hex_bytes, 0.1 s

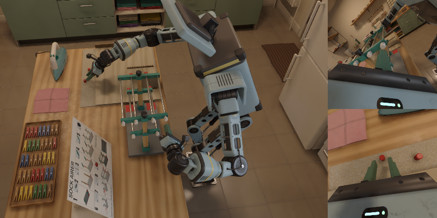R -459 1343 1424, -67 74 -6, -9 0 100, 32. L 33 1117 855, -22 6 97, 64 76 9, 0. Base. Camera 1384, 1 76 65, 100 -2 0

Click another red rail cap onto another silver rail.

7FE801865800800800B5E800800800800800800FFF800800800
